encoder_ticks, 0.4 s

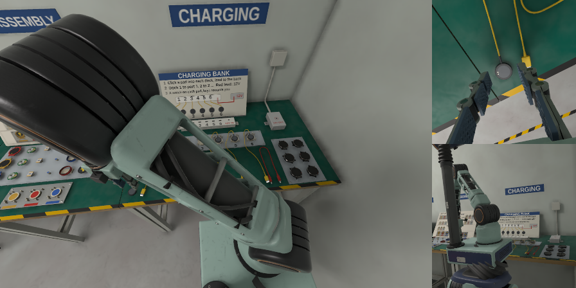R joints -70 36 -13 100 10 44 68, 281 442 63, 1 0 -100, -26 -96 0, 46. Torso joints 321. Base. Camera -7 127 650, 60 -7 -79, -11 -99 0
1248,2460,1905,3186,2157,2553,2827,46,321,0,0,2048

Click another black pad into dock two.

1236,2464,1908,3184,2160,2551,2842,46,322,0,0,2048
